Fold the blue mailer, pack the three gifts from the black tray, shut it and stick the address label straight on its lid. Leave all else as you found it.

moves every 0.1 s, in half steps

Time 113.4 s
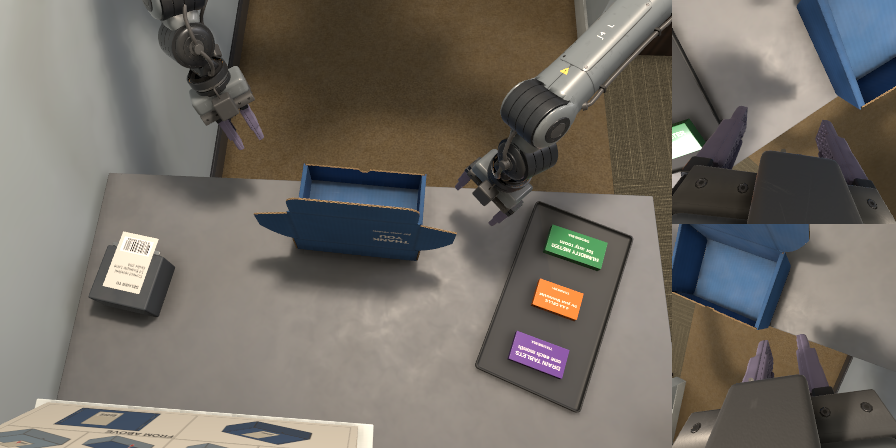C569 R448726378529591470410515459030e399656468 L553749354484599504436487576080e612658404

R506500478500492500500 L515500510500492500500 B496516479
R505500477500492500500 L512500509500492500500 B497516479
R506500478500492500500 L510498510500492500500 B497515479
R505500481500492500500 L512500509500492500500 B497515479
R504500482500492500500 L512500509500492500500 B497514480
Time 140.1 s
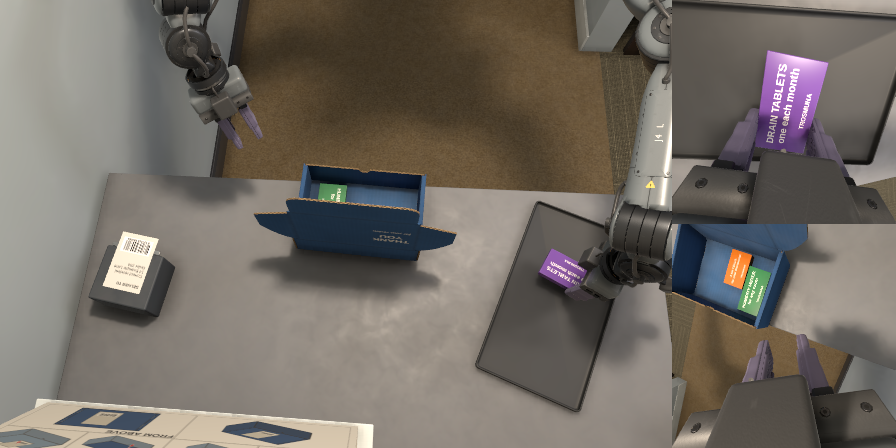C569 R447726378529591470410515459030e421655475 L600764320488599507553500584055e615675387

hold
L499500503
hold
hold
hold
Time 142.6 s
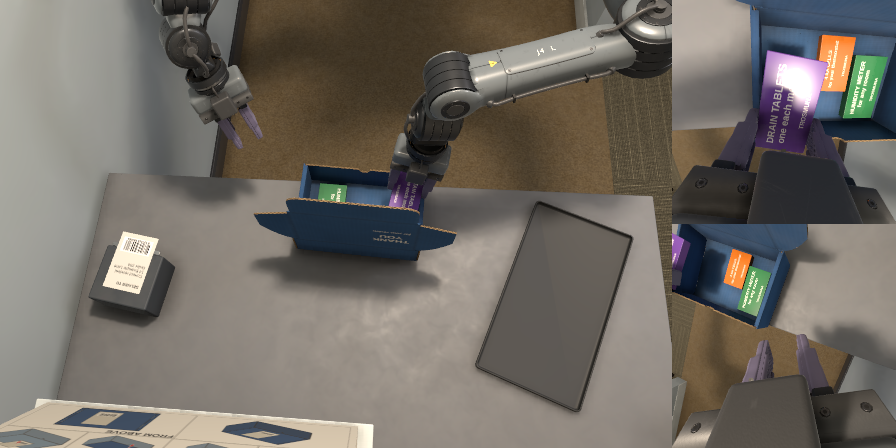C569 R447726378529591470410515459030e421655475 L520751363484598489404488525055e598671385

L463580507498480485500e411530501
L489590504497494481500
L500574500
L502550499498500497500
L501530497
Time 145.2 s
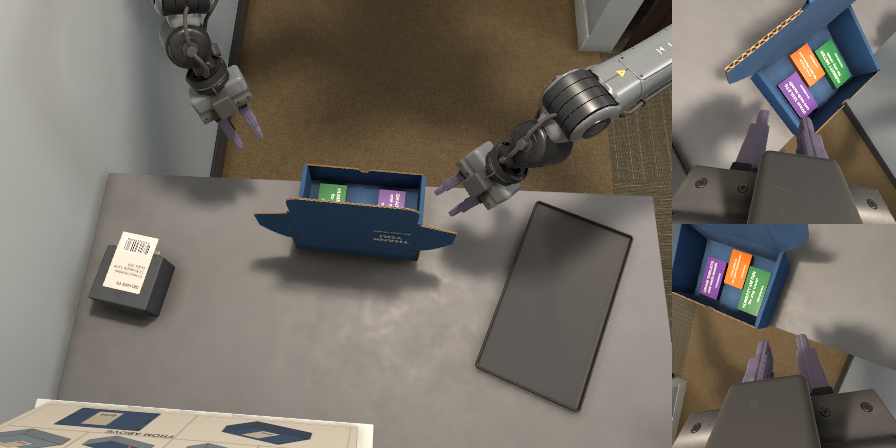C569 R447726379529591469410515459030e421655475 L538734348444583495452472583030e635672395

L544462444471568530500
L529466441468564529500
L512472443467556527500
L499478448471546525500
L495486462478532519500
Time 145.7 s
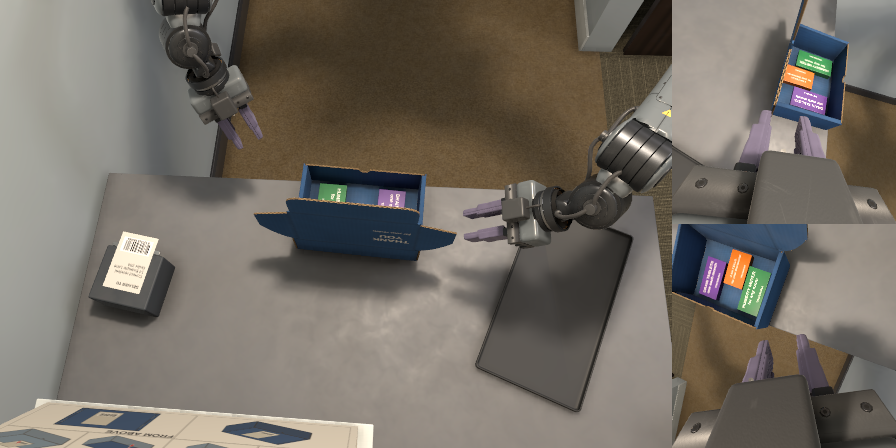C569 R447726378529591469410515459030e421655475 L543726333426567509506493600030e635672395

L495490475486520512500
L498496488492510507500
hold
hold
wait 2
R498500501 L497500499 B500499501
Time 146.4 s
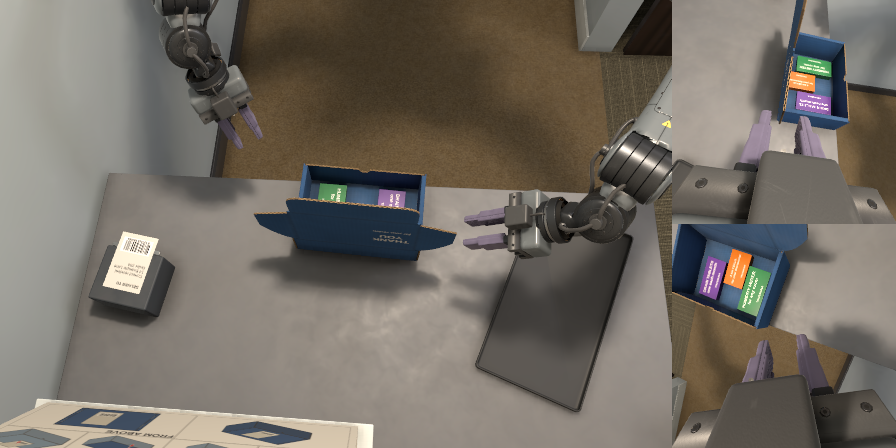C569 R447726378529591470410515459030e421655475 L542726331424564510513499599030e632672393

R496500505500502500500 L495500498500502500500 B500498503
R493500508 L490500499 B501497506
R492500511500504500500 L487500501500504500500 B501496509
R492500511500504500500 L483500498500504500500 B501495511
R490500515500506500500 L480500497500506500500 B502494513
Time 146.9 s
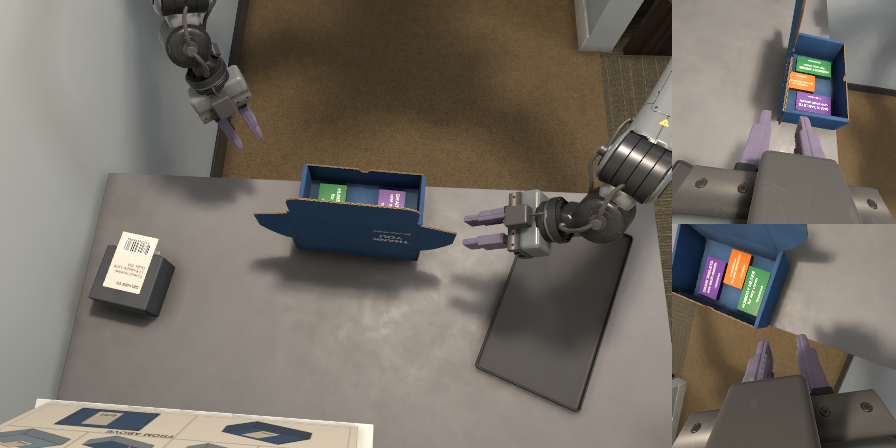C569 R447726379529591469410515459030e418655475 L542726331424564511513499599030e630671394

R487500518500506500500 L478502498500506500500 B502493515
R486498519500506500500 L473500497500506500500 B502492516
R485500522500508500500 L473500497499508498500 B502491518
R483500523500508500500 L471500498500508500500 B503490520
R483500523500508500500 L468500495500508500500 B503489521
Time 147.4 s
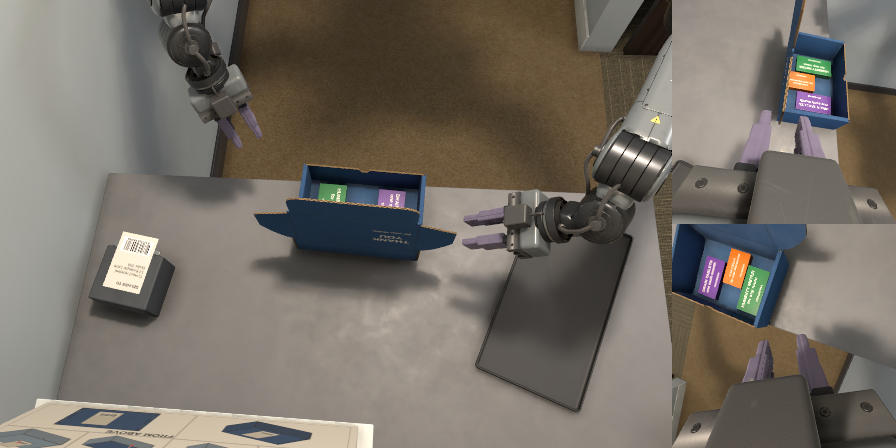C569 R447726379529591469410515460030e411656473 L542726331424564511513499599030e624670397

R484500525500508500500 L466500496500510500500 B503489522
R481500527500510500500 L464500497500510500500 B502489522
R482500529500510500500 L466500496500508500500 B503489523
R482500529500510500500 L466500496500508500500 B503488523
R482500526500508500500 L466500496500510500500 B503488523
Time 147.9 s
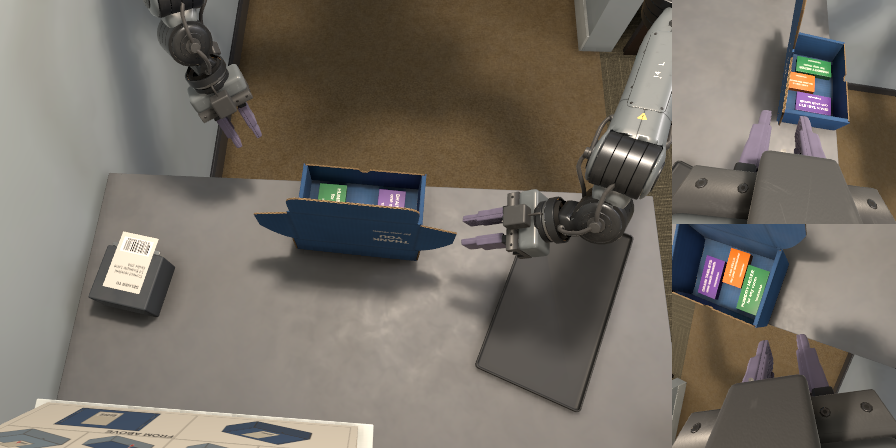C569 R447726379528591469410515460030e402657471 L542726331424564511513499599030e615669401

R482498526500508500500 L464500497500510500500 B503489523
R482500526502510499500 L466500496500508500500 B503489523
R484500525500510500500 L470500496500508500500 B502489522
R484500525500508500500 L470500496500508500500 B502490520
R484500525500506500500 L470500499500508500500 B503491519
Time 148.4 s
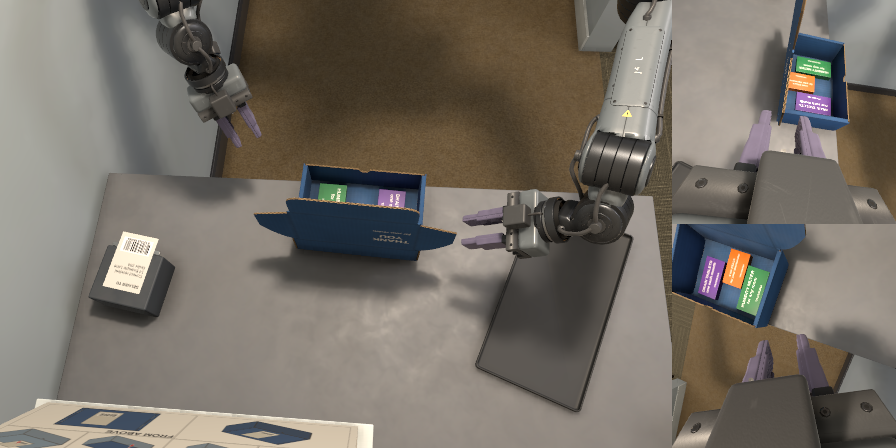C569 R446726379529591469410515460030e394658467 L542726331424564511513499599030e606668405

R486500519500506500500 L473500497500508500500 B503492518
R488500516500506500500 L477500495500506500500 B502492516
R491502517500506500500e493496516 L480500497500506500500 B501493514
R490502515500506500500 L482502501 B501494512
R492500511 L486500499500504500500 B501495509
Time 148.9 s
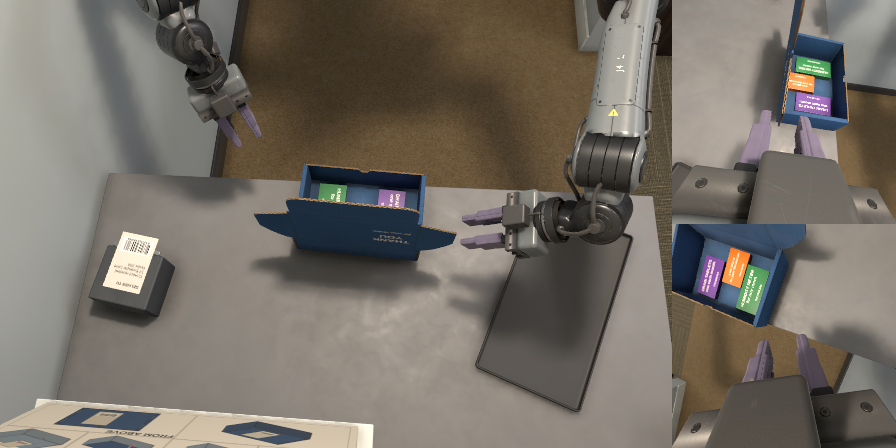C569 R446726379528591469410515460030e389658464 L542726331424564511513499599030e599669407

R495498507500502500500 L490500499 B501496507
R496498505500502500500 L493500499 B501498505
hold
hold
hold
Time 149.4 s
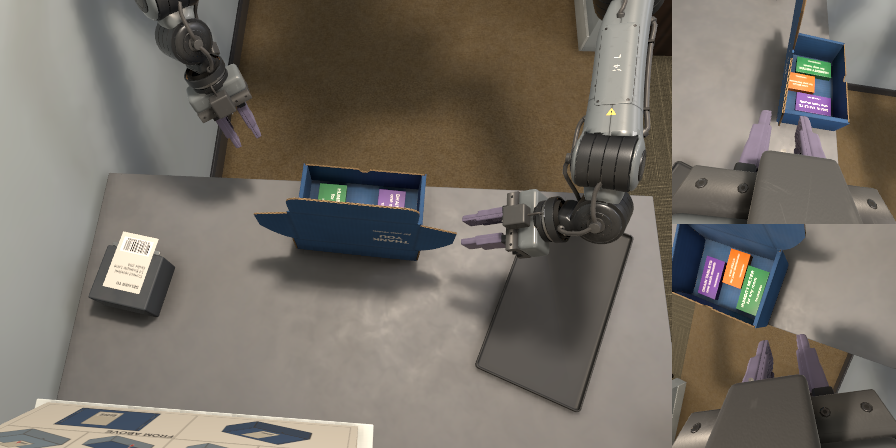C569 R446726379529591469410515460030e387659463 L542726331424564511513499599030e598669407

hold
R512478468491478491500 L472526504
R527456437480458484500 L448550506502500499484
R530448426476452481500 L446548505
R530448426477450479500 L461532503
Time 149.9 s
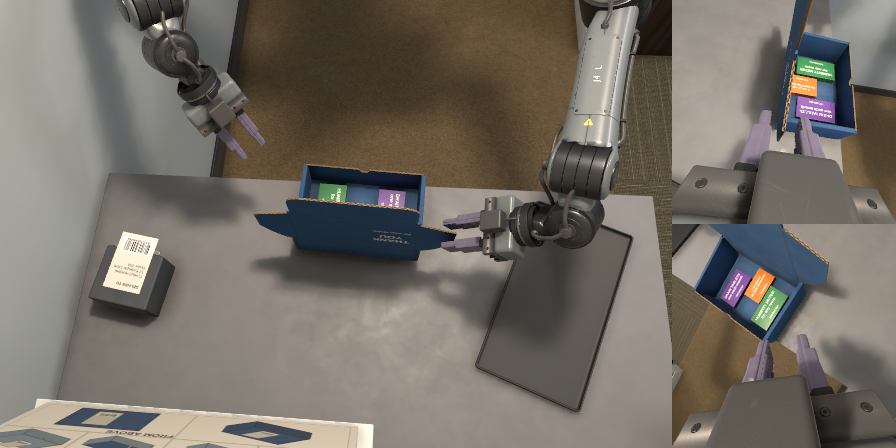C569 R451719368545584468424517437030e390659460 L533734332424564511513498599030e594674406

R535450428477450479500 L483516503
R534448429475450480500 L497504499
R530448431475450480500
R528450432478452480500
R529452433478454480500e596486426
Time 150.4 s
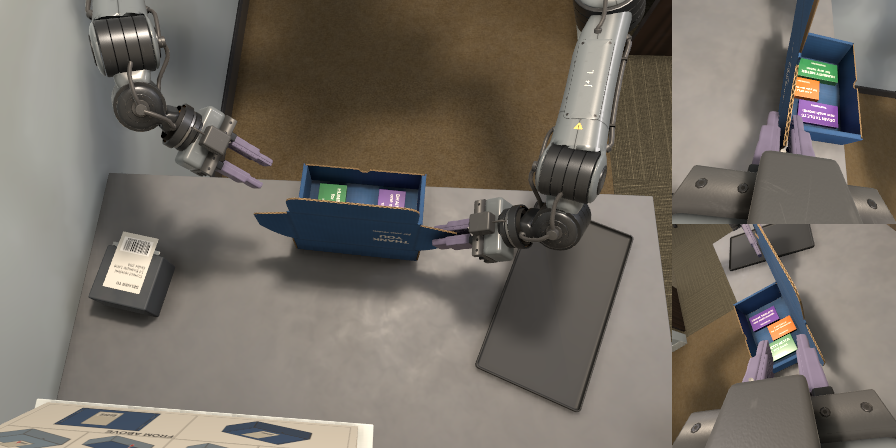C569 R459706351570568479461511408030e405657443 L531736332424564511513498599014e593675406

R529454436478456480500e603498429
R537482459484472488500e578514450
R549520482494490497500e538522474
R558542493
R559544495500502500484 L499502503
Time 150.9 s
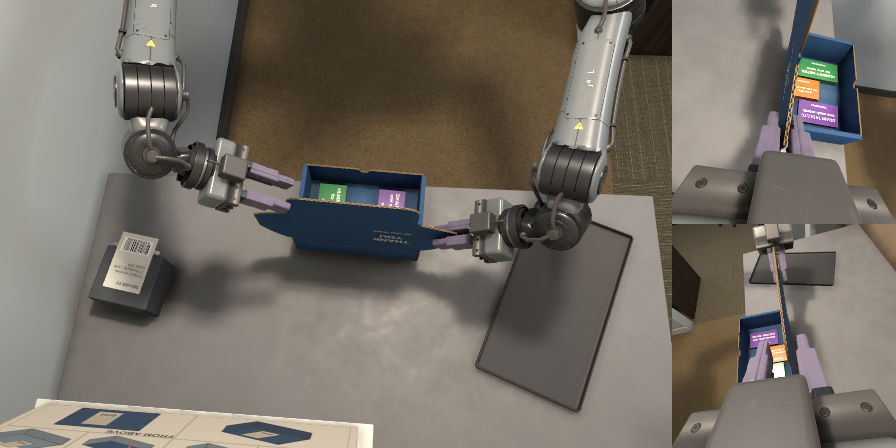C569 R471704339581558491488501401030e423660431 L531736332424564511513498599014e593675406

R552536494
R540528494500500500470 L500500500500500500486
R523516496
R508506498 L500500500
hold
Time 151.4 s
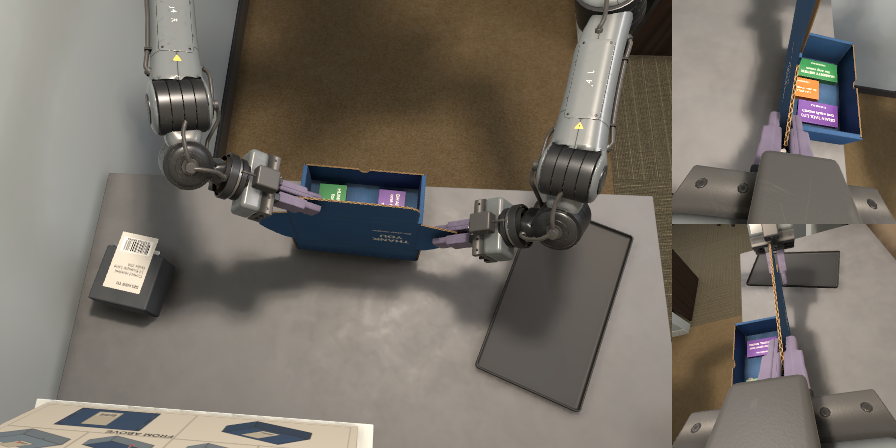C569 R480710338581558491488501401007e425664429 L531736332424564511513498599011e593675406

hold
hold
R500502500497500499500
R502504508476500502500
R503506517448500506500
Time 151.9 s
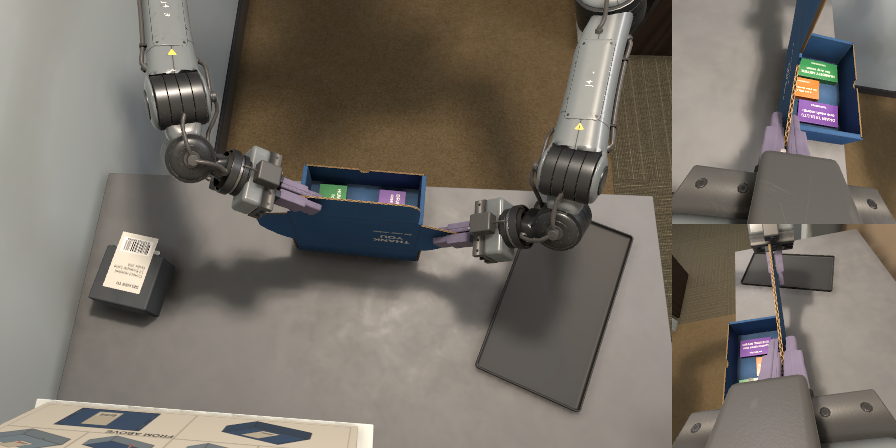C569 R481710338581558486488494401006e421664431 L531736332424564511513498599006e593675406

R503512526427500508500e380548569
R502516529412500510500 L498500501500500500500
R503522526403498510500
R503526526398498511500
R503530521396498510500e451576557
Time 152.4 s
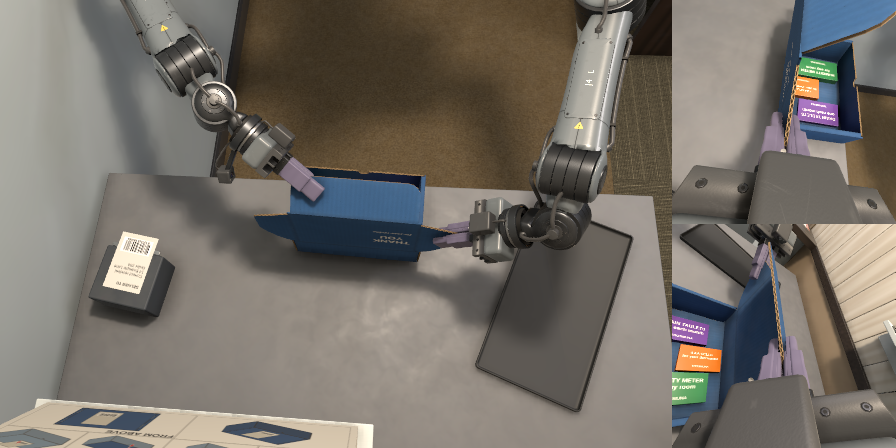C569 R481713345575537445493422438006e394678451 L531736332424565511513499599006e593675406

R504532516396498510500e479578532
R502534508397498512500e503584510
R504532503399498512500e529590486
R503530496404500512500e547592474
R502526492410500511500e566590463
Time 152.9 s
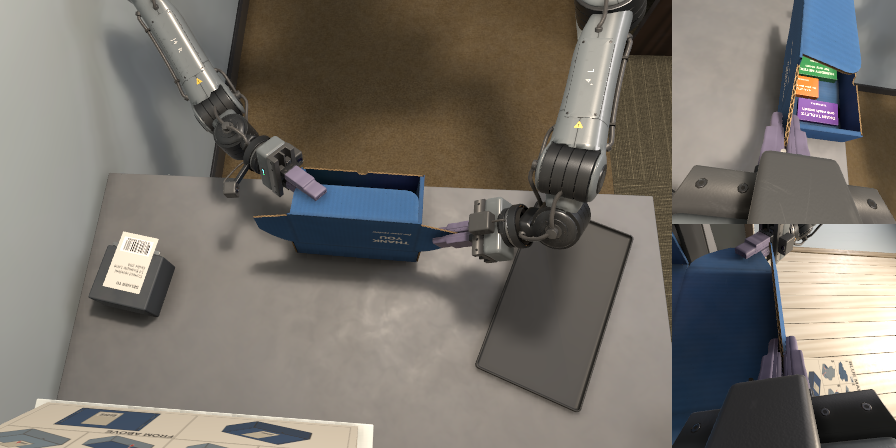C569 R481722347574484435503404527006e396701453 L531736332425565510513499599006e593675406

R502520492423500510500e572580465
R502514492439502509500e571564467
R502510495462502505500e550542479
R502504499483502503500
R501494502515500498500
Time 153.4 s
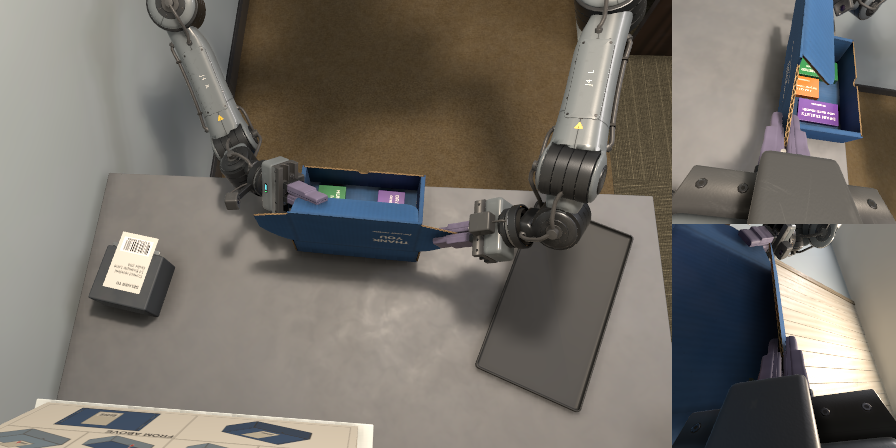C569 R481725345576461448508426567006e410715446 L531736332424565511513499599006e593675406

R501484506552500494500
R501476511576500492524
R500472509588500490500
R499470507594498489500e446406530
R495468507593498490500e463406520
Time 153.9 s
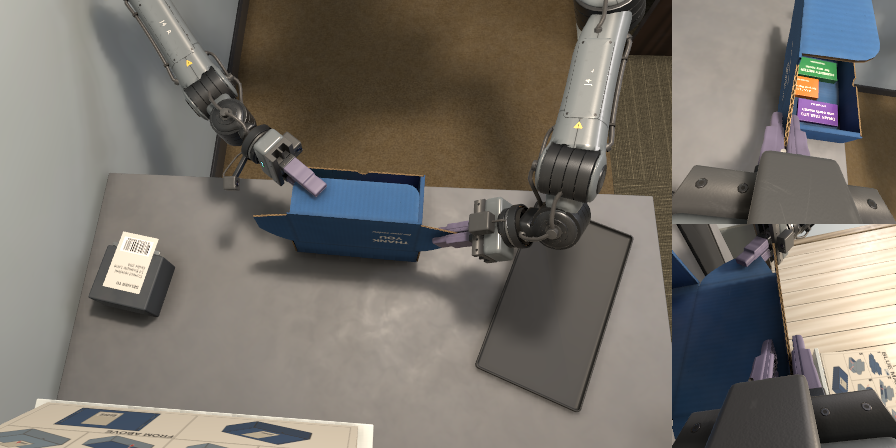C569 R481718347574503433499400494028e392694455 L531736332424565511513498599006e593675406

R483470510584500490500
R465470524561500494500
R450472534541500496500
R437470539535500497500
R432472533537498498500
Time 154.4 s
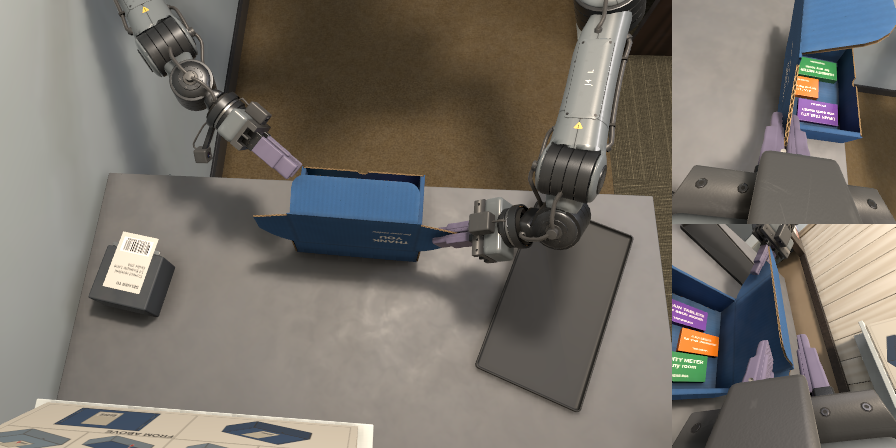C569 R469710355575531441493415447030e384679464 L531736332424565511513499599006e593675406

R429490512548500496500
R430512489560502497500
R436526476563500497500e534464449
R441532468565500498500e549462427
R448536467565502498500e571464413
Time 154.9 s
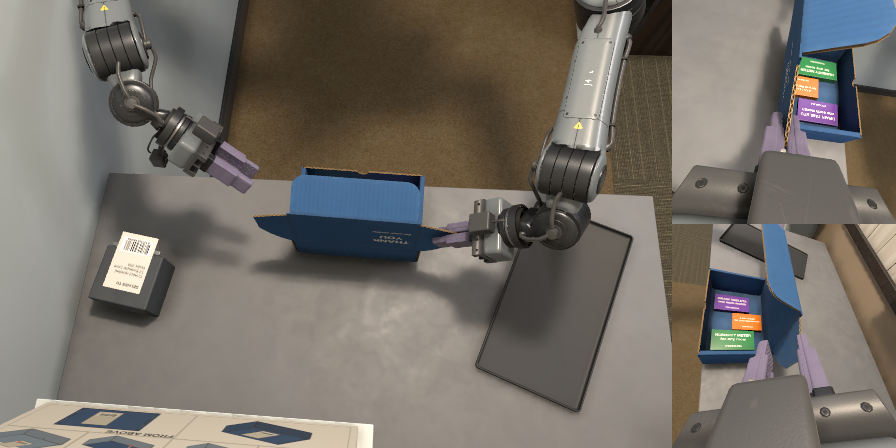C569 R452714352575553462490452413030e389670457 L531736332424565511513498599006e593675406

R457540467563502497500e591466404
R474544466555502499500
R489542467546502500500
R499534473532502500500
R501522481521500500500
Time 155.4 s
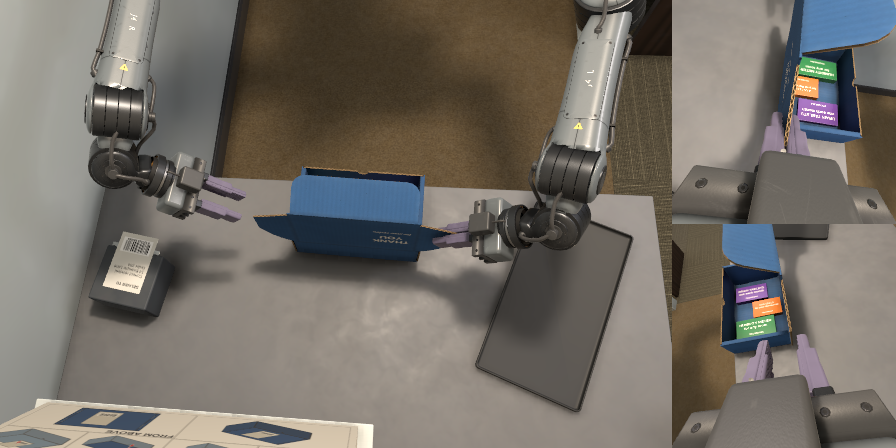C569 R445724343576564489487499401030e416668433 L531736332424565511513498599006e593675406

hold
hold
R500502500
hold
hold
R505506497
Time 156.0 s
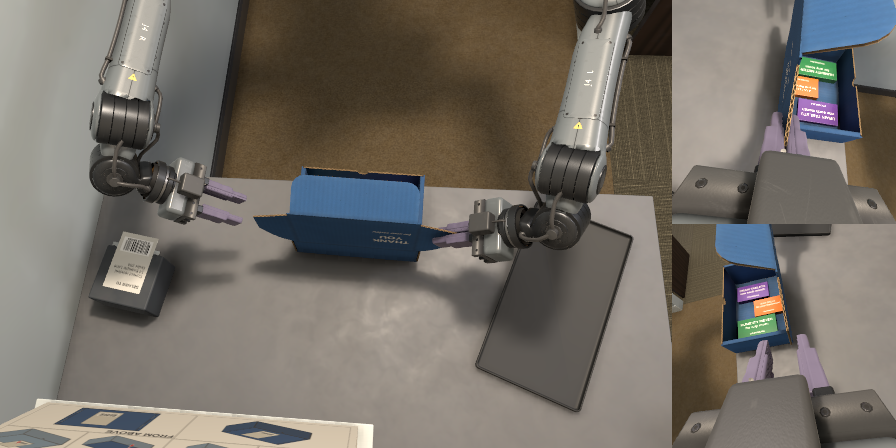C569 R446725343576564491487501401030e421670430 L531736332424565511513498599006e593675406

R529528491498498501500
R553548484497496502484
R555546488 L501500502
R539534492499500498470
R517518497
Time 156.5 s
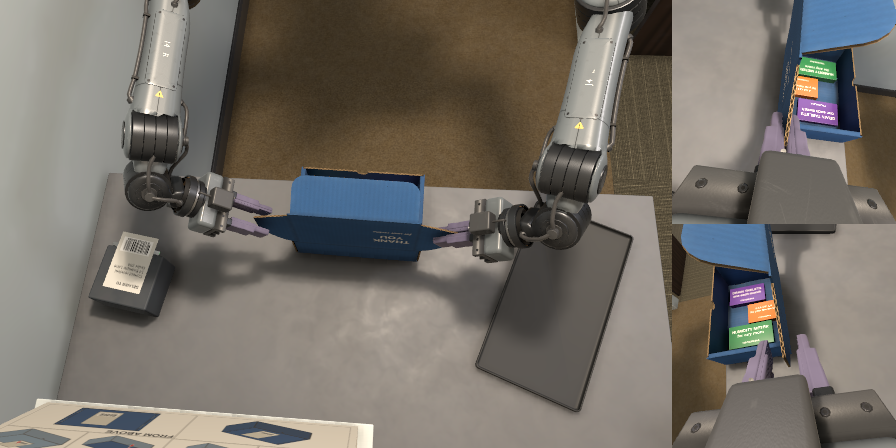C569 R455734340576564491489500401030e425676428 L531736332424565511513498599006e593675406

hold
R499498498
hold
hold
R500500500500502500500 L498500501500496500500
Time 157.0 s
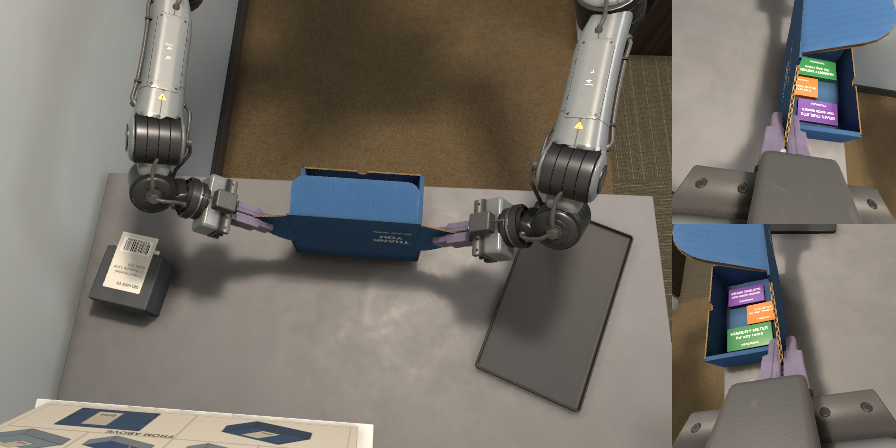C569 R457736340576564491489500401006e426676428 L531736332424564511513498599006e593675406

R503504505500520500500 L497504506498480501500
R505504513500536500500 L495504512498462501500
R509504520500544500500 L495502519497452502500
R513504523500554500500 L492502523497444502500e613546547
R513502520500564500500 L488502523499436503500e590540551
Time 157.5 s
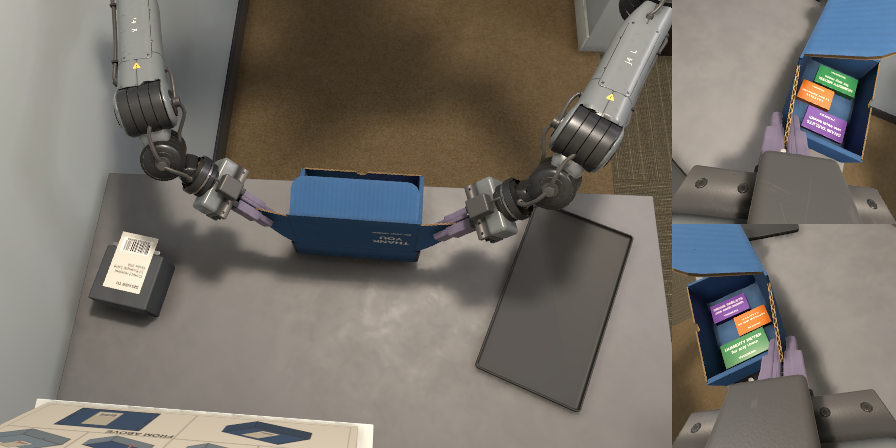C569 R457736343568565466456499410006e402681443 L531736335426565482477501597006e619682414

R517502518499570498500 L485502522499428503500e563534539
R520502516499578498500 L480502522499422503500e534528525
R524502514501582497500 L478502522501420502500e498516501
R525502511501576497500 L477502517501426502500e471508482
R517500506499556498528 L481502511501444502528e459504475
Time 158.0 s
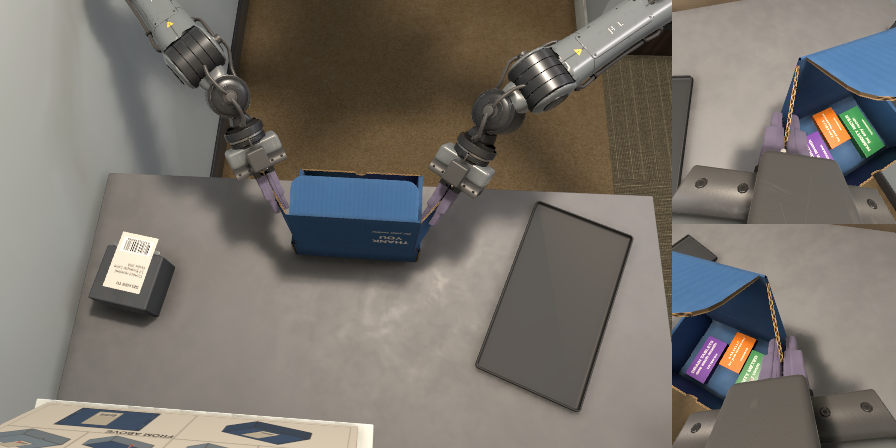C569 R462736348530564429408500461006e392689454 L527736341456564437418500558006e625688418

R510500501500528500500e515512485 L487502505500472500500
Re508510493 L493502499500494500500
L497502499
hold
hold
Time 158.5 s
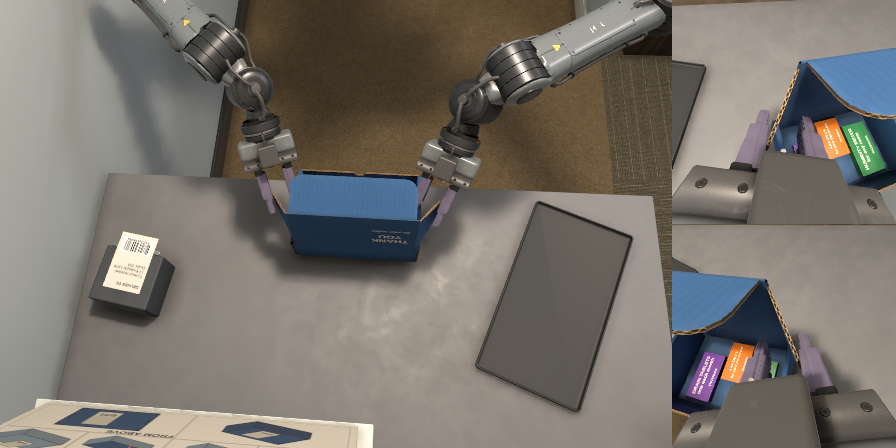C569 R463735348521564426404499473034e394691452 L526736341464564432412500547034e622688416

R511502503 L490500506
R533502507 L469500515
R545502507 L457500517
R538500502 L462500510
R529500498 L471500505
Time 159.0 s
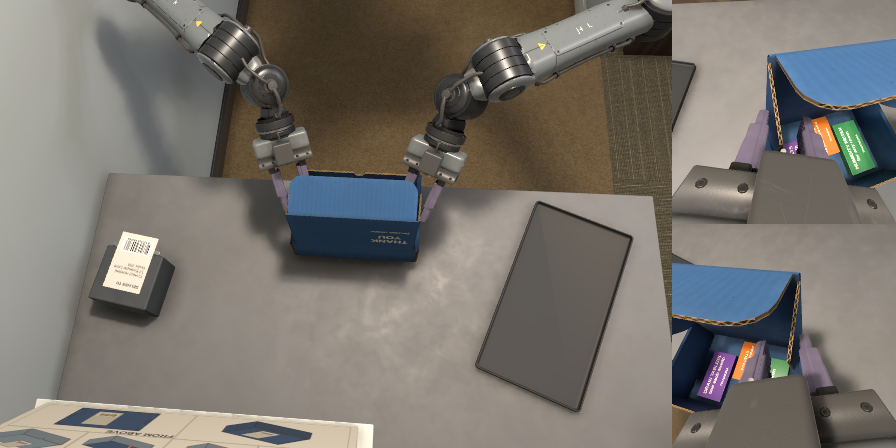C569 R470736349521564426404500473034e397692448 L519736344464564432412500547035e617688414

R519500494 L479500500
R494496497499496498500 L503498496500504500500
R446492505499488498500e462488539 L549492493500512500500
R418478520500478500500e443474562 L582478503500524500500
R427456541500466500500 L583458525500536500500
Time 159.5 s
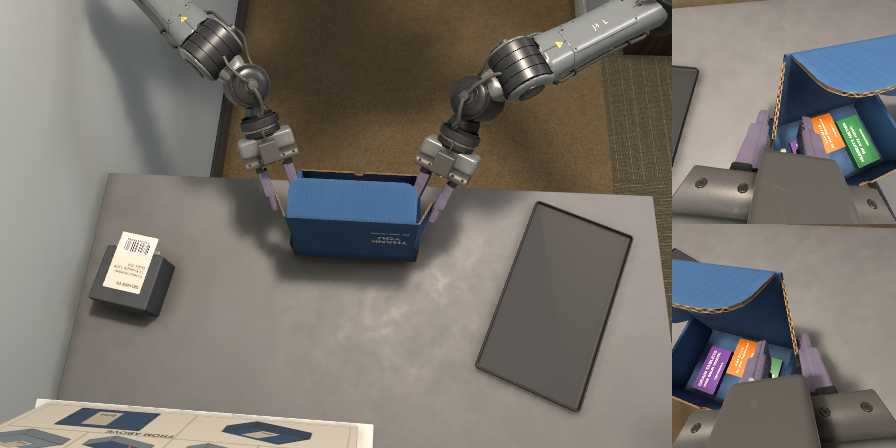C569 R465734349525564427405500467034e392689455 L524734343460564434415501552034e625687418

R444452540501450502500 L566452525500550500500e578472555
R451468511501432502500 L550468500502568499500e543474533
R460488481502424499500 L533486473500576500500e505484504
R476504465502426499500e542468436 L514500460499574503500e465484469
R490514462500432500500e567448410 L505512460501568502500e435468449
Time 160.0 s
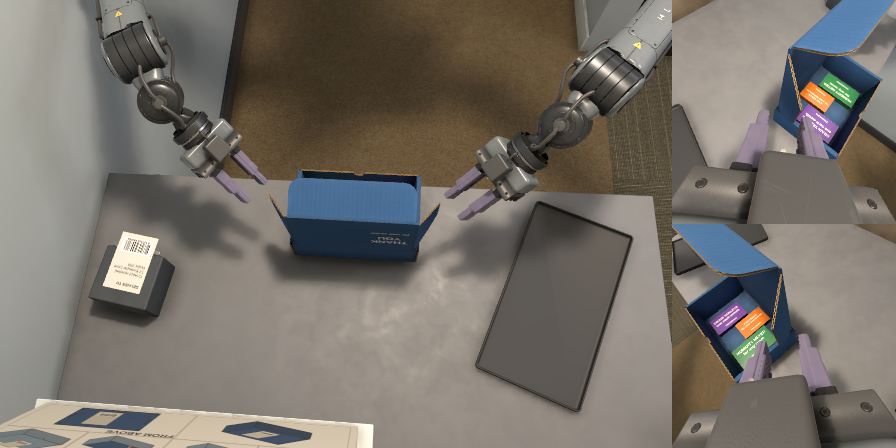C569 R451727352560564452438500422034e390682456 L538727343431564466456501590034e633682423

R492510465499440498500e586440404 L502512467500560500500e415458442
R491510471500448500500e603448406 L502512471500552500500e399458442
R489508476500458500500e608466418 L503510476502542499500e394462449
R492504482500468500500e599490436 L503504480500532500500
R494502490500480500500e569506459 L502502487500520500500
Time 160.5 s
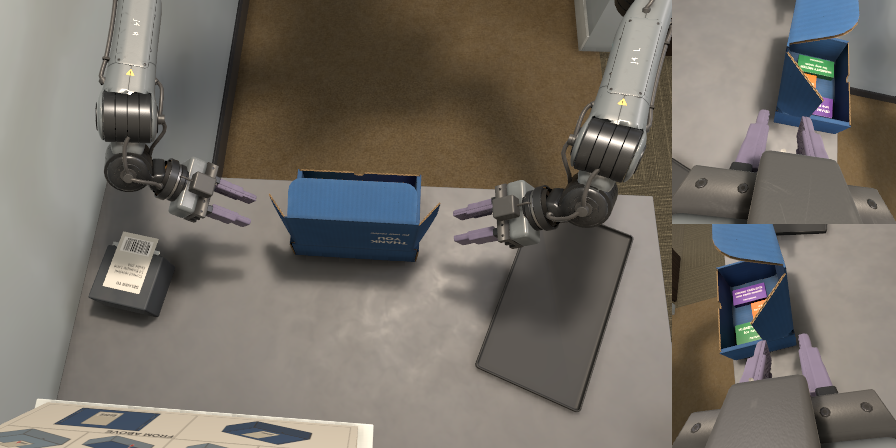C569 R448730344576564489486499401034e416671433 L539730334423564505507500600034e607672410

R499502498500492500500 L501502497500508500500
hold
hold
hold
R527500487500496500500 L467500502500496500500
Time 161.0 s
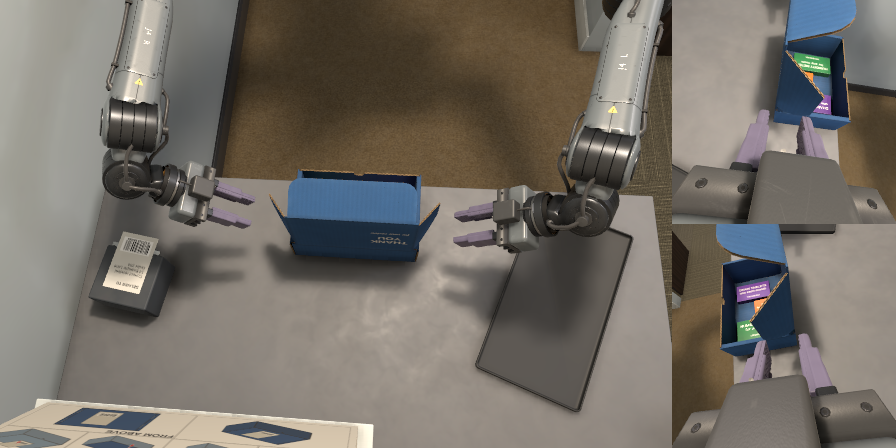C569 R448730344576564491489499401034e420672431 L539730334424564508511500599034e603671408

R553500480500494500500 L436500508500494500500
R562502484 L434500509
R552500492 L447498504
R545500498 L450500505
R541502500 L457504505
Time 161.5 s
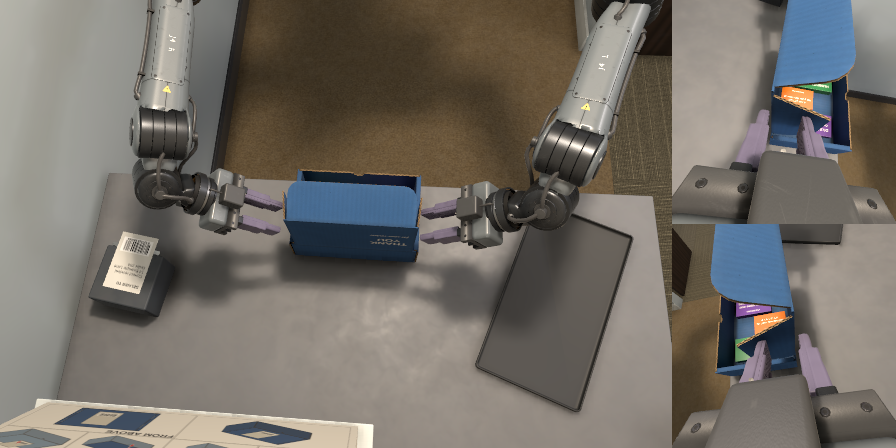C569 R461730340577564493492500400034e427672427 L525730335423564506508500600034e600673407

R531506503496500500500 L469506510496500500500
R523510512491500500500 L480506518489500501500
R514514529478500501500e413516541 L491512530476500502500
R508518544463500502500e378540572 L498518542463500502500
R502522549450500505500 L502524549452498504500
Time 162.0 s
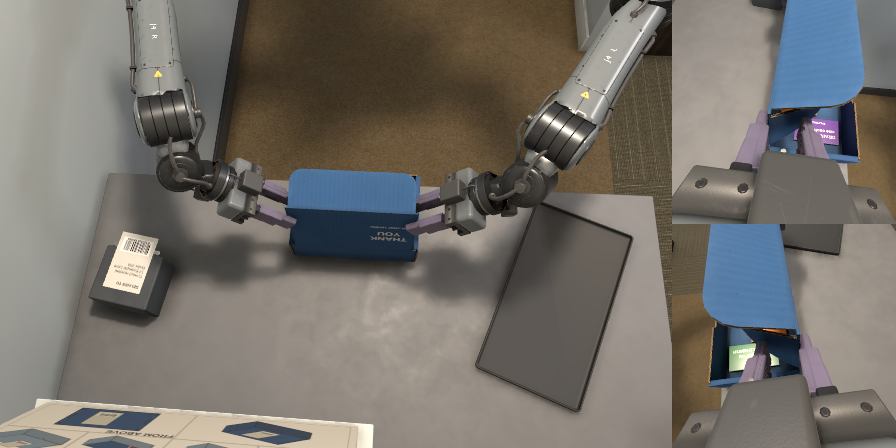C569 R468733345576563483492482402034e410676436 L519732341423564495509518598034e613678411

R501526547446500505500 L504528548446498505500
R503528542447500504500 L504528544447500507500
R504528537451500502500 L503530535450500505500
R504518523469500501500 L501520522470500503500
R502508508488500500500 L500510509
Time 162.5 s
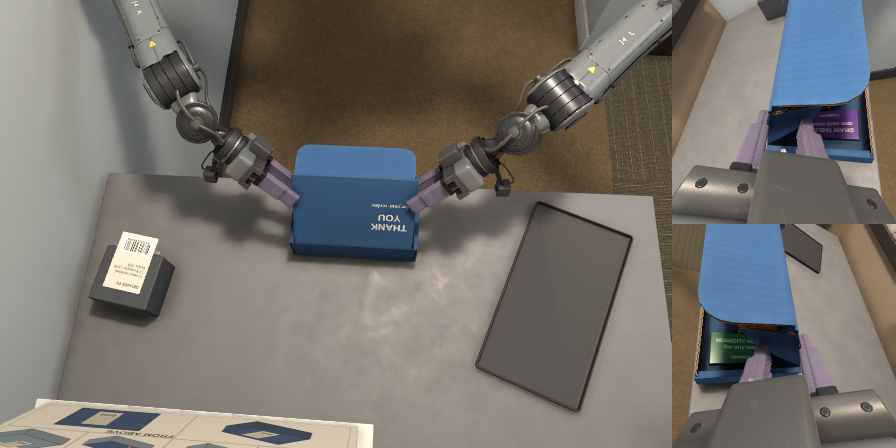C569 R468739356573553457494442419034e390688456 L520739352421552469506558581034e631688423

R503500496
L498502497500500500500
L499504503
R503504505497500499500 L500506504497500499500
R503518514478500501500 L501518513478500501500
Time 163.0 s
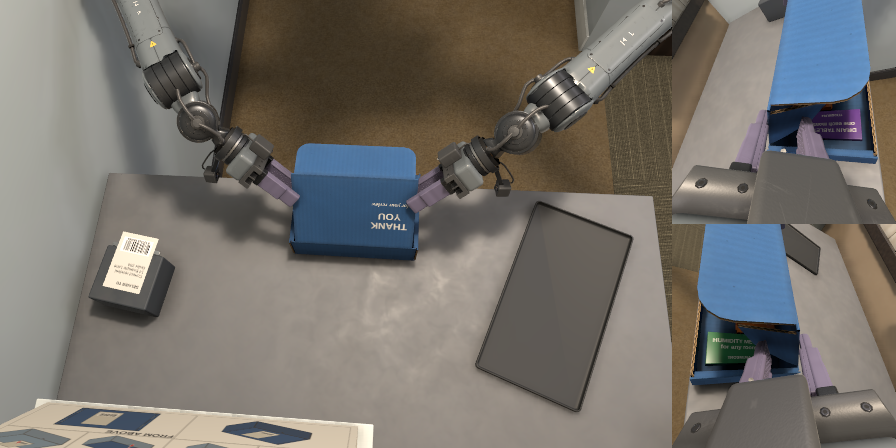C569 R468739356573552456494440420034e390688457 L520739352421552468506560580035e632688423

R503532526456500504500 L501534527456500504500e526530527
R502542533449500503500 L503542535450500505500
R499540528452500504500 L506540527452500504500
R497530515461500503500 L505530513461500503500
R497522506471500502500 L503522505470500503500
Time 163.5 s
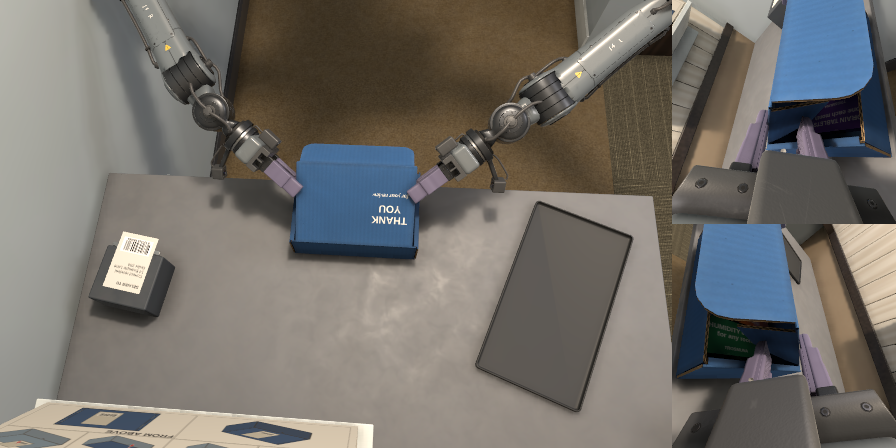C569 R468748362572534440497415448034e385698468 L521748358419534452505585553034e637698430

R497516504484500500500 L504514503481500503500
L503508501494500501500
R492488493515500498500e497478495 L508488493515500498500
R482470487537500496500e497458486 L516470484537500498497
R470460480545502495500 L525460475546500497500
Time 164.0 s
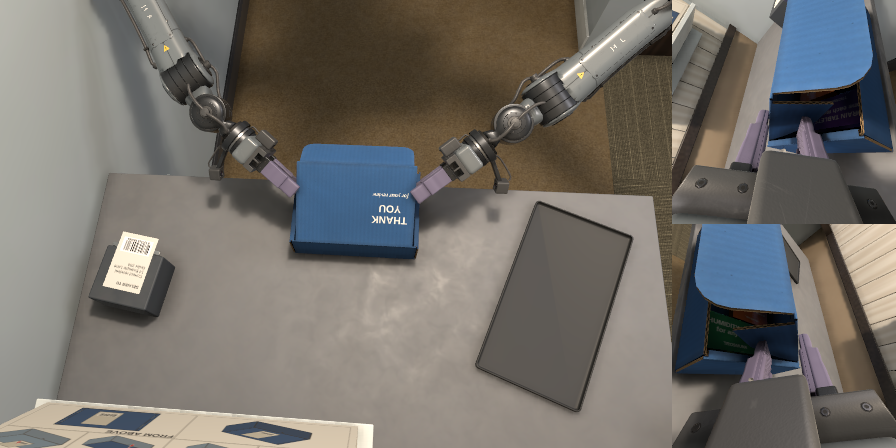C569 R466747361572535441496416446034e385696467 L523747357419535453504584555034e638696430

R464464481546500497500 L534464474545500495500
R458472487537500498500 L541474479537500496500
R455482493524500498500 L542482486524500498500
R470492499513500499500 L528492493512500498500
L511498499
